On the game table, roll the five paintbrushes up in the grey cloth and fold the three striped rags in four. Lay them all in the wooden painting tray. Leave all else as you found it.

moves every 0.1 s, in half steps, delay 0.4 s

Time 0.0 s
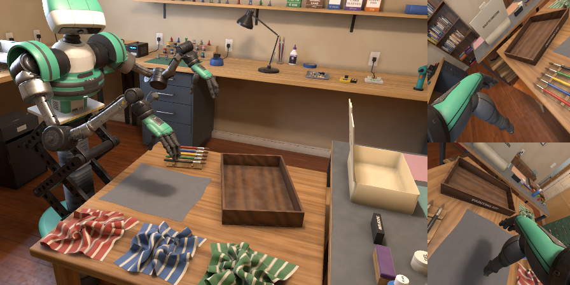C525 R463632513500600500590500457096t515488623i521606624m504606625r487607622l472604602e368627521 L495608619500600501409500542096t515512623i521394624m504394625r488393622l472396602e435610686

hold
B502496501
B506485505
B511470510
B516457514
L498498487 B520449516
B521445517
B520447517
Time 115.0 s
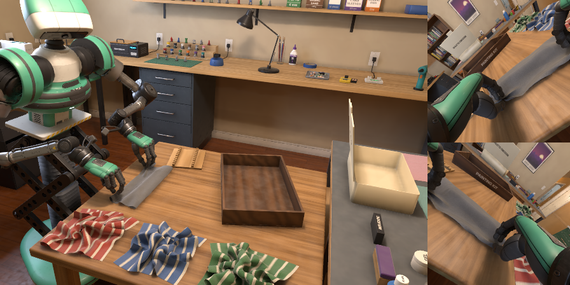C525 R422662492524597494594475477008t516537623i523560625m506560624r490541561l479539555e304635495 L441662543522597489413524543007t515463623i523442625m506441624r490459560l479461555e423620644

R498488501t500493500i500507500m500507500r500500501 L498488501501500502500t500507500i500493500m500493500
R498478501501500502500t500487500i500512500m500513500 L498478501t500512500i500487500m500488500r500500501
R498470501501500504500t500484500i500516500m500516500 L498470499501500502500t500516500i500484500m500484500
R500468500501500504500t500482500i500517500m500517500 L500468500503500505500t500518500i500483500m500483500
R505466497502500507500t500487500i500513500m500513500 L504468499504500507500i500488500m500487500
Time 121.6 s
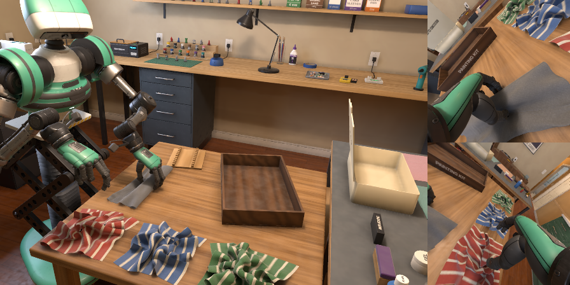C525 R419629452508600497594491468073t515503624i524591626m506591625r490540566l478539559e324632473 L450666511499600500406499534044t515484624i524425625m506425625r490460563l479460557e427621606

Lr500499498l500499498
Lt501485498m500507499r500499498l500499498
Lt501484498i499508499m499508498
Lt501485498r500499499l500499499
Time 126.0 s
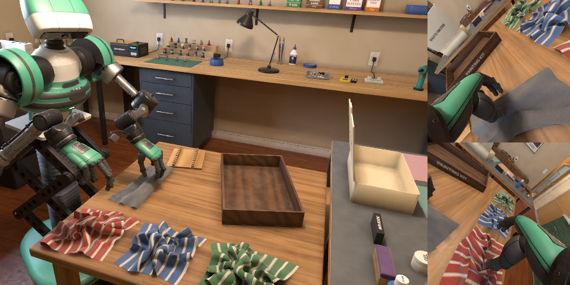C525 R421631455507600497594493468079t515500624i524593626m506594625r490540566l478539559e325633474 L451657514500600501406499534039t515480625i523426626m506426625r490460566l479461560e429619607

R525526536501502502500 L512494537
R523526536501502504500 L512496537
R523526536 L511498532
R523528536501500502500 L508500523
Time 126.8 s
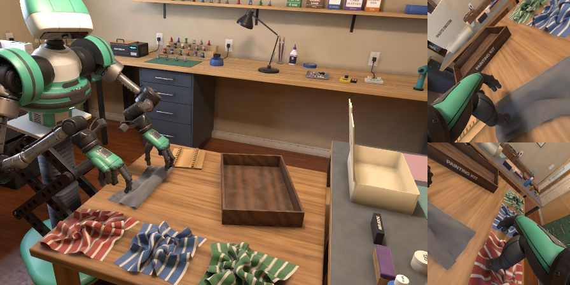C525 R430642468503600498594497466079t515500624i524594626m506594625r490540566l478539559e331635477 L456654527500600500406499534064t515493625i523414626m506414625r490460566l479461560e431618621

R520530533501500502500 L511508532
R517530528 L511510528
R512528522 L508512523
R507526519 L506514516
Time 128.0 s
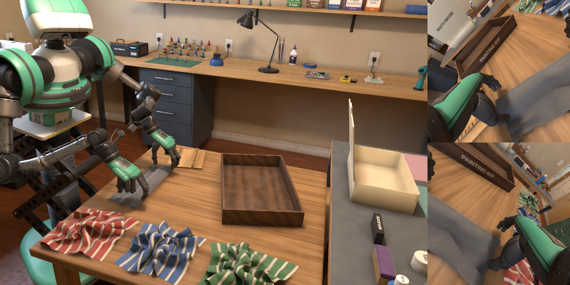C525 R439658484500600500594500466079t515500624i524594626m506594625r490540566l478539559e337640485 L460659539500600501406499534064t515493625i523414626m506414625r490460566l479461560e430617633

R501518502 L500518500
R501522502 L500524500
R499522502 L502522501
R500522500 L502520499
R500520500 L501520498
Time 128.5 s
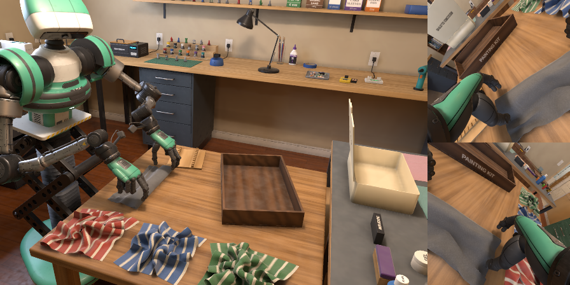C525 R439660484500600500594500466079t515500624i524594626m506594625r490540566l478539559e336640485 L461660539500600501406499534064t515493625i523414626m506414625r490460566l479461560e430618633

R500516500 L500516500
R499512502 L500512500
hold
L500504500499500502500
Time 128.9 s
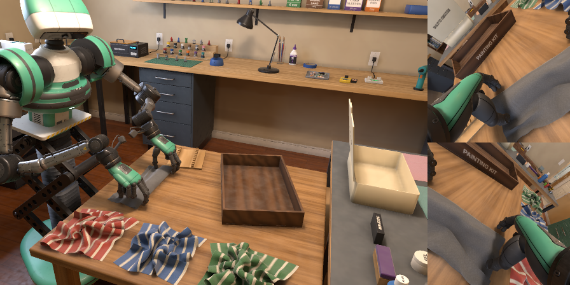C525 R439665484499600500594500466079t515500624i524594626m506594625r490540566l478539559e335640486 L461665539500600501406499534064t515493625i523414626m506414625r490460566l479461560e428619633

R500504500501500502500
hold
Lm501498501
Rt500503500i500498500m501497500 Lt500497500i500501500m501502501
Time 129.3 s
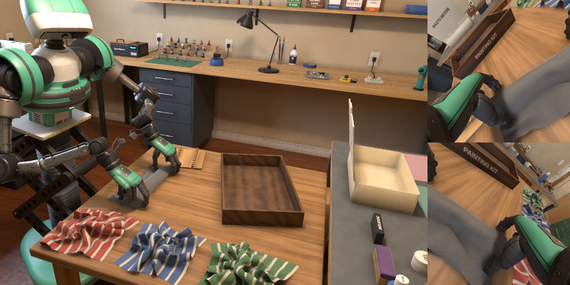C525 R439666484500600500594500466079t515500624i524594626m506594625r490540566l478539559e334640486 L461667539500600501406500534064t515493625i523414626m506414625r490460566l479461560e428620633

Rt500509500i500492500m500491500 Lt500492500i500507500m501508501
Rt500512500i500489500m500488500 Lt500489500i500511500m500512500
Rt500512500i500489500m500488501 L498504501t500489500i500511500m500512500
Rt500511500i500489500m500488500 Lt500490500i500512500m500513500
Rt500511500i500488500m500488500 Lt500490500i500512500m500511500
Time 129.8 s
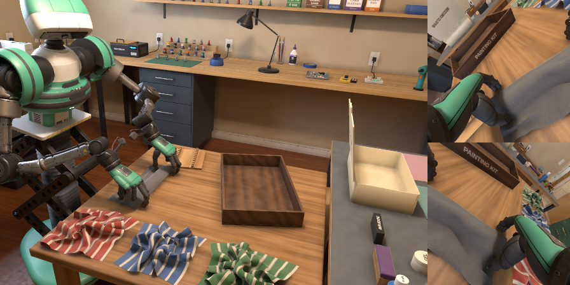C525 R439666484500600500594500465078t515500624i524593626m506594625r490540566l478539559e334640486 L461667539500600500406500534063t515493625i523414626m506415625r490460566l479461560e428620633

Rt500510500i500488500m500488500 Lt500491500i500507500m500505500
Rt500509500i500488500m500488500 Lt500496500i500506500m500504500
Rt500510500i500493500m500495500 Lt500499499i500504499
R498504499t500503500i499494500m500495500 Lt500495499i500507499m500505499r500500499l500500499
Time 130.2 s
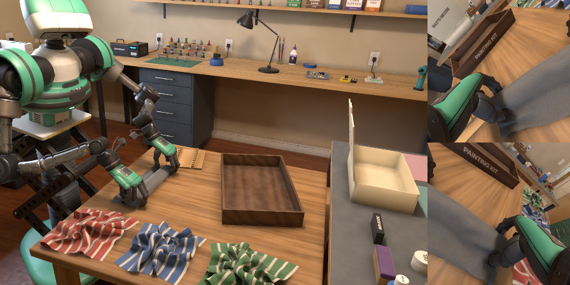C525 R439666484500600500594500466056t515512624i524582626m506584625r490540566l478539559e335640486 L461667539500600500406500534042t515482625i523424626m506426625r490460566l479461560e428620633

Rt500504500i499496499 Lt500491498i499508498m500505498r500500497l501500497
Rt500502499i499495499
Rt501507498i499494498m500497498r500501498l501500498 Lm500503499r500500497l501499497
Rt501509498i500495499m500496499r500500497 Lt500499500m500501500r500500497l500500498
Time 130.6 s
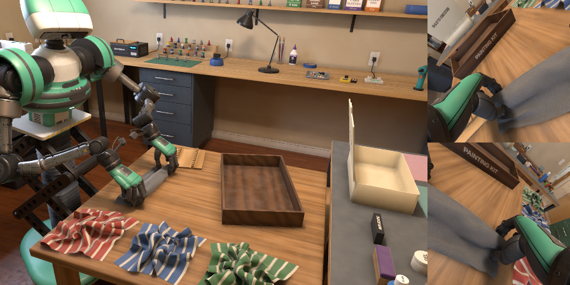C525 R439666484500600500594500466029t515524625i524569626m506568625r490540566l478539559e335640486 L461666539500600500406500534025t515474625i524433626m506434626r490460566l479461560e428620633

Ri500496499m500497499r500500497l501500497 Lt500502500i500501500r500500497l500500498
Rr500500497 Lt500502501m500499501r500499498l500499498
Ri500498500m500499500r500500497l500500498 Lt500502501r500499500l500499500
Rt499500500r500500497l500500498 Lt500502501i500500501r500499501l500500501
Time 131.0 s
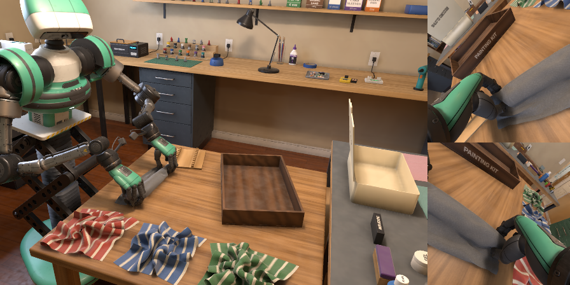C525 R439666484499600500594501466021t515528624i523564625m506565625r490540566l479539559e335640486 L461667539499600500406499534012t515466623i523439625m506439624r490460563l479461557e428620633

Rt499498501r500500497l500500498 Lr500500502l500501502
Rm500500501r500501499l500501498 Lm500501500r500500502l500501502
Rt500497501i500500501l500501500 Lt500501500i501500500r500500502
Rr500501502l500500502 Ll500500502
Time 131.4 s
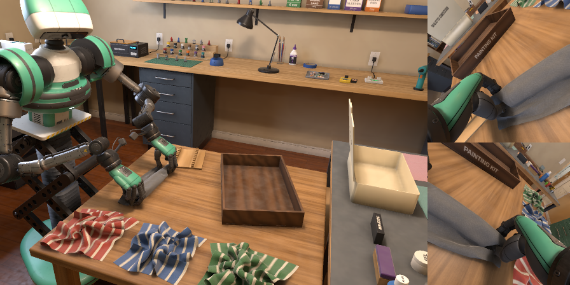C525 R439666484499600500594501466012t516535623i523561624m506562624r490540562l479540556e335640486 L461667539499600500406499534013t515467624i523440625m506439625r490459560l479460554e428620633

Lr500500502
Rr500500503l501499502 L500502500500500500500
R500504500500500500500l501499502
Rr500500502
hold
Rr500500501l500500501
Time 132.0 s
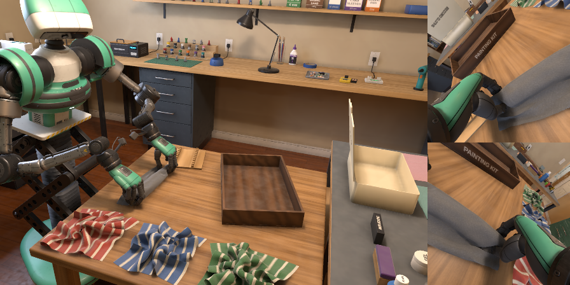C525 R439666484499600500594501466014t515532624i523560625m506562625r490541561l478540555e335640486 L461667539499600500406499534014t515469624i524440625m506440625r490459563l478461558e428620633

hold
Rr500500501 L500502500501500498500
hold
hold
R500504500500500500500
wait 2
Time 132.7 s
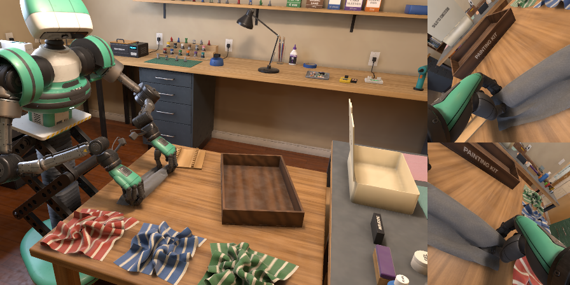C525 R439666484500600500594500466014t515532624i523560625m506562625r490541564l479539558e335640486 L461667539500600500406500534014t515469624i524440625m506440625r490459565l478461558e428620633

Rt500505499i500498499m500497499 Lt500495499i499503499m500502499
R498502499t501513497i499494498m500494498r500500498l500500499 Lt501486496i499507498m500506498r500500498l501500499
Rt502521492i498489496m500490495r500500497l501500497 L500502500t502478492i498511496m499510496r500500497l501499498
Rt502521492i498489496m500490496 Lt502479492i498511496m499510496
R500500500r500500497 Lr499500497l500500498
Rr500500497l500501498 Lr499500497l500500498
Rt502518492i499489496m499492496l500500498 Lt502483493i498511496m500508497l500500498
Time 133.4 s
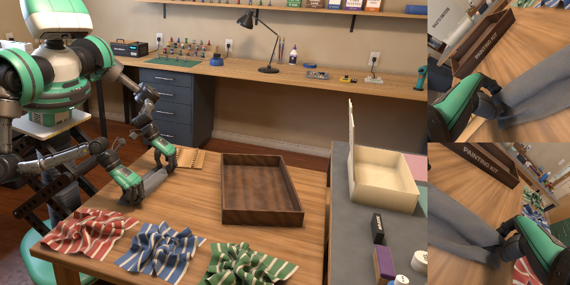C525 R439666484500600500594500466008t516536623i523558624m506559624r490541564l479539558e334640486 L461667539500600500406500534008t516465623i523442625m506442624r490459564l479461558e428620633

Rr500500497l500501498 Lr500499497l500499498
R500500500499500498500m499491496l500501498 Li498512496l500499498
Rr499501498 L500500500t501482493m499509496r500499497l500499498
Rt501519492i497488496l500501498 Lr500499498l500499498
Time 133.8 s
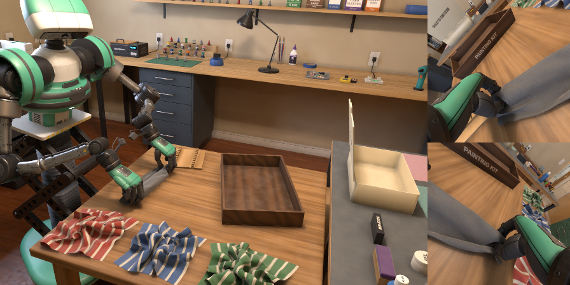C525 R439666484500600500594500466001t516540622i523556624m507556623r490541560l479539555e334640486 L461667539500600500406500534000t516460622i523443624m506445623r490459560l479460555e428620633

Li498513496
Rm499491496r500501499l500501499 Lt502481492i498513495m499509495r500499499
Ri498488495m499491496
Rt502520492r500501499 Lt502480492i498513495m500510496
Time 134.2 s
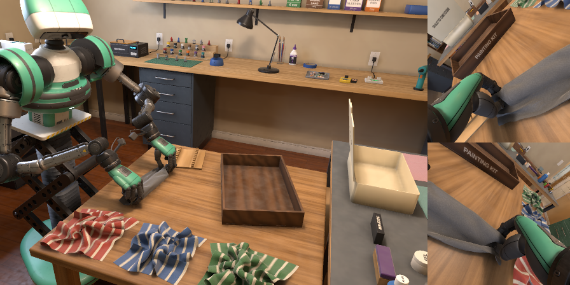C525 R439666484501600500594499466001t517540622i524556624m507556623r491541558l479540552e334640487 L461667539500600500406500534000t516460622i523444625m506446624r490458558l478459553e428620633

Rm499491496r500501499
Ri498488495
R500498500t502521491i498487495m499490495 L499500502t501479491i497514495m499510495
R500492500 L500494500
R502488499 L500490500m498511495
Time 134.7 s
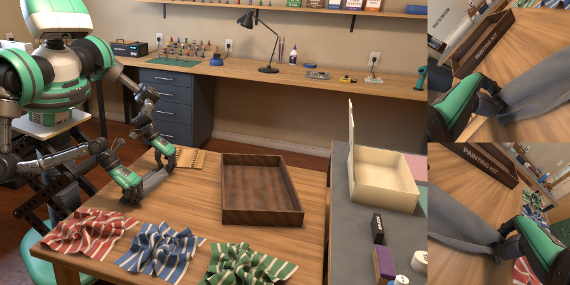C525 R439666484501600500594499466001t516539623i523556625m507555624r490542556l478542551e334640487 L461667539500600500406500534000t517460623i523444625m506446624r490457556l478458551e428620633

R502484499 L502484501t501478491i497515494
R501482498 L502482501
R500480500 L502482499m500510494e508490500
R502482501 L501482498t502477490
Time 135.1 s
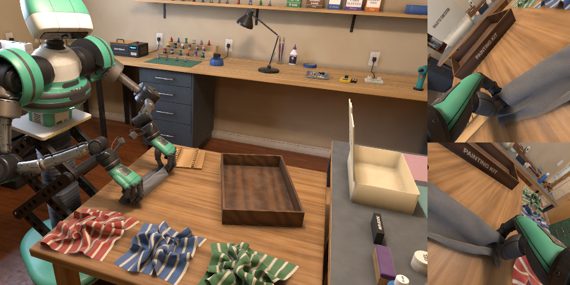C525 R439666484501600500594499466001t516539623i523556625m506555624r490543556l478542551e334640486 L461666539500600500406500534000t517460623i523444626m507447624r490457556l478458551e428620633

R502482501 L501480498m500511494
R502482499 L500482500i497515494
R501482498 L500482500
R500486500 L502486501
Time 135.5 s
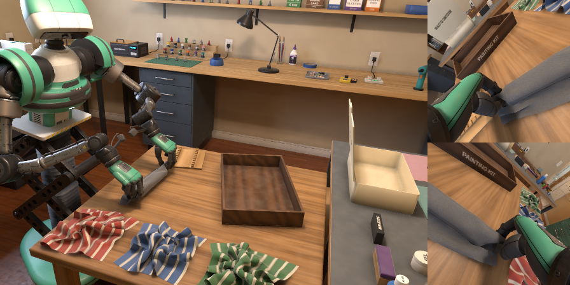C525 R439662484501600499594499465001t516539623i523555625m506555624r490543556l478542551e335640486 L461663539500600500406500534000t517460624i523445626m506448625r490457556l478458551e429619633

hold
hold
hold
R500498500
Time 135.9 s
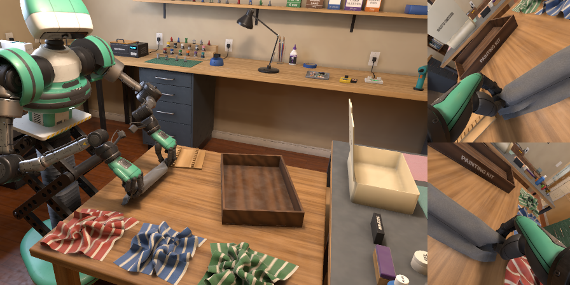C525 R440659484501600500594499466001t516539623i523555625m506555624r490543556l478542551e337640485 L461659539500600500406500534000t517461624i523445626m507448625r490457556l478458551e430617633

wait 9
R502486499 L502486499499500498500
R507472498501498498500 L504470499
R511458497499498496500 L509456498497500495500
R513450498497500495500 L511450499497500495500
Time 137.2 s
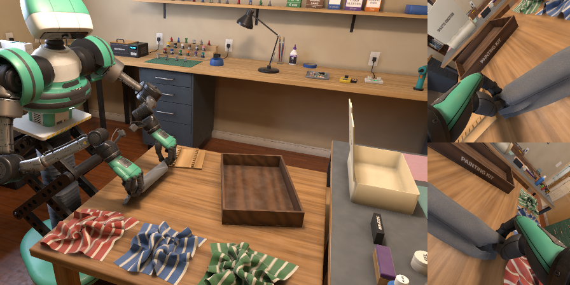C525 R440658484501600500594499466001t516539623i523555625m506555624r490543556l478542551e337640485 L462658539500600500406500534000t517461624i523445626m507448625r490457556l478458551e430617632

R516444496497500495500 L513446498500498494500
R520444495497498495500 L518446497500498494500e517480492
R526448495498498493500 L524446495498498493500e516478494
R533452495498498493500 L530450496496498493500e514480496
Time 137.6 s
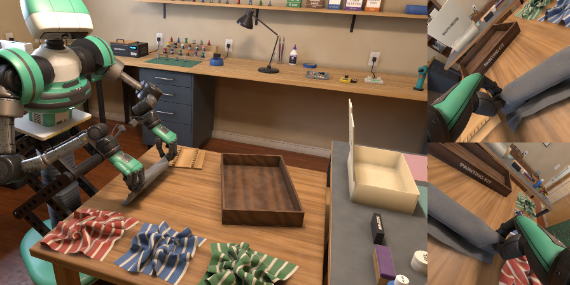C525 R442652484503600499594497466001t516539623i523555625m506555624r490543556l478542551e339639484 L463652538503600499406503534000t517461624i523445626m507448625r490457556l478458551e431616632

R539458495498498493500 L535456496496500493500
R543460496498498491500 L538460497498500493500
R545464494496498491500 L538466497498498493500
R547468495496498491500 L538472497496498493500
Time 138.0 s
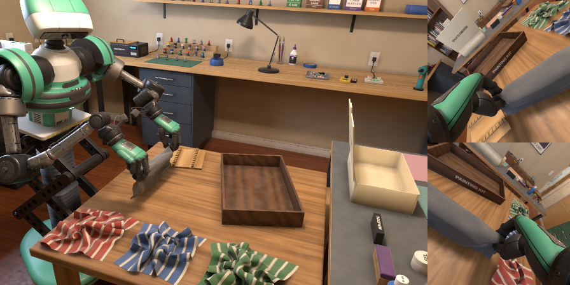C525 R446641483507600497594492467001t516539623i523556625m506555624r490543556l478542551e347638483 L468641538507600498406508533000t517461624i523445626m507448625r490457556l478458551e434612631

R548472493496498491500 L541474495496498491500
R550474494498500491500 L547474495496498491500
R552476494498500491500 L550474494496498491500
R554480495496498491500 L552478494496498491500
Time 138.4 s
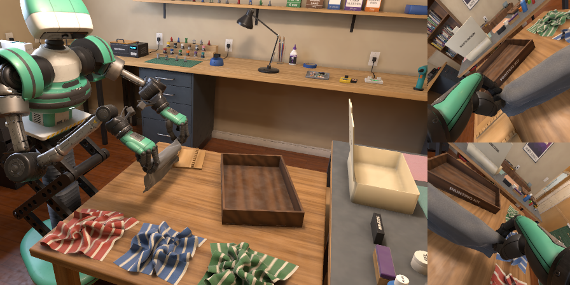C525 R455633482512599496594487469001t516540623i523556625m506555624r490543556l478542551e356635482 L475634537512599496406512532000t517460624i523445626m507448625r490457556l478458551e436609630

R554482495496498491500 L554482495496498491500
R554486493496498491500 L556486495498498491500e509484492
R556490493498498491500 L556490495498498491500
R557494496498498491500 L554492495496498491500
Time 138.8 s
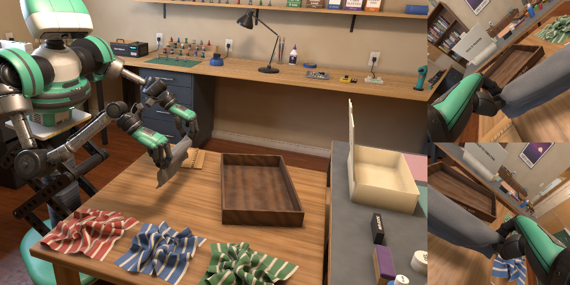C525 R465628480518598494593481469001t517540623i523556625m506555624r490543556l478542551e364632482 L485629536518598494407519530000t517460624i523445626m507448625r490457556l478458551e438607628

R556496495498498493500 L550496494496498493500
R556496493496498493500 L549496496496498493500
R554496493496498491500 L547496497498498493500
R550498494498498491500 L543498496498498493500
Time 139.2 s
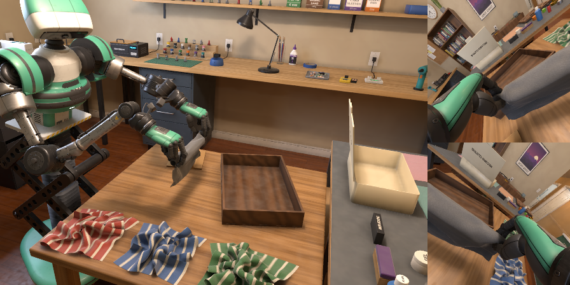C525 R479625479524597493593475472001t517540623i523556625m506555624r490543556l478542551e371628483 L498625535525597493408526529000t517460624i523445626m507448625r490457556l478458551e439604626

R545498496498498493500e523478492 L537496496498498493500
R538498497e518476482 L532498497
R528498496499500496500e512480487 L523498498499500496500
R520496497 L517498499499500496500
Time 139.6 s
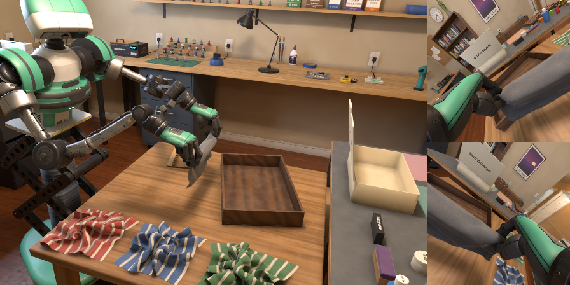C525 R491624477529595491591469474001t517540623i523556625m506555624r490543556l478542551e378624484 L509625534529595492409530527000t517460624i523445626m507448625r490457556l478458551e440603623

R509496498 L509496498
R502498501501500498500
hold
hold
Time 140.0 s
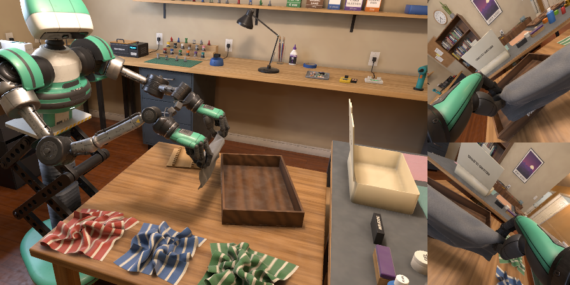C525 R499624477532594491591467475001t517540623i523556625m506555624r490543556l478542551e383620483 L515625533532594491409534526000t517460624i523445626m507448625r490457556l478458551e441602620

hold
hold
hold
hold
